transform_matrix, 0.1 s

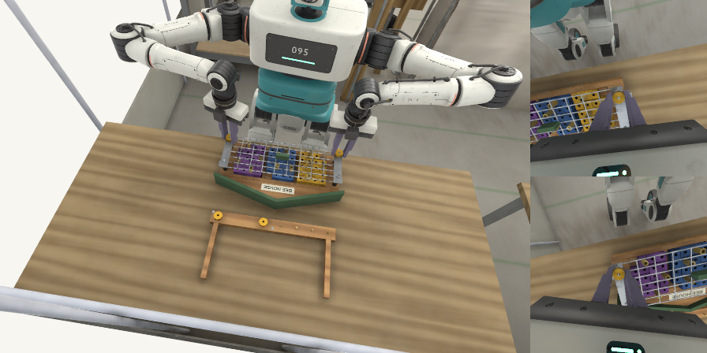R 325 -174 107, 0 0 -100, 27 96 0, 25. L 287 195 107, 0 0 -100, -5 100 0, 27. Base. Camera 882 58 878, -49 -9 -87, -24 97 4
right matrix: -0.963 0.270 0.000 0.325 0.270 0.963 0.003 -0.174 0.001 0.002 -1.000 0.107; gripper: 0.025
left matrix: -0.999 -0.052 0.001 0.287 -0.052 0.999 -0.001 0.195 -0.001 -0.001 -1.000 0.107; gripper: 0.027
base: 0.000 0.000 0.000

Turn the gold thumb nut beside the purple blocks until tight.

right matrix: -0.711 0.703 0.001 0.323 0.703 0.711 0.002 -0.174 0.001 0.002 -1.000 0.107; gripper: 0.000
left matrix: -0.895 0.447 0.001 0.287 0.447 0.895 -0.002 0.195 -0.001 -0.001 -1.000 0.108; gripper: 0.000
